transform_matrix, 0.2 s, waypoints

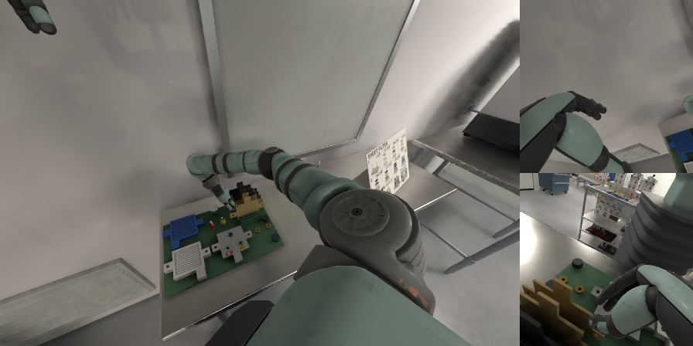R 436 -304 140, -7 -42 -90, -93 36 -10, 15, tips 12 25 105, 18 53 106, 3 53 105. L 424 -75 688, 0 0 -100, -100 0 0, 81, tips 13 10 103, 18 -89 104, 3 -90 105. Base. Head -46 41. Camera 54 -61 691, 52 -54 -66, -72 -70 0
right matrix: -0.369 -0.927 -0.071 0.436 -0.830 0.363 -0.424 -0.304 0.418 -0.098 -0.903 0.140; gripper: 0.015; thumb: 0.012 0.025 0.105; index: 0.018 0.053 0.106; middle: 0.003 0.053 0.105
left matrix: 0.001 -1.000 -0.003 0.424 -1.000 -0.001 0.000 -0.075 0.000 0.003 -1.000 0.688; gripper: 0.081; thumb: 0.013 0.010 0.103; index: 0.018 -0.089 0.104; middle: 0.003 -0.090 0.105
base: 0.000 0.000 0.000
head: -0.798 0.721

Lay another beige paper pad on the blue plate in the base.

right matrix: -0.369 -0.927 -0.073 0.436 -0.830 0.364 -0.423 -0.306 0.419 -0.095 -0.903 0.140
left matrix: 0.001 -1.000 -0.003 0.423 -1.000 -0.001 0.000 -0.076 0.000 0.003 -1.000 0.688
